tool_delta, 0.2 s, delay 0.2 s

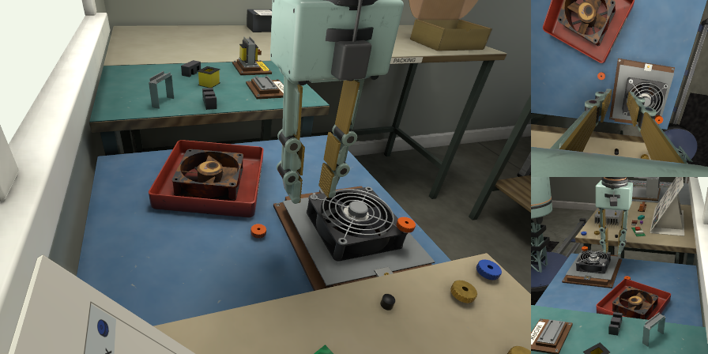R 83 288 414, 2 100 0, 96 -2 29, 42. Camera 413, 3 57 82, 100 -6 0

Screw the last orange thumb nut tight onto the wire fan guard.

R524454518501502428500
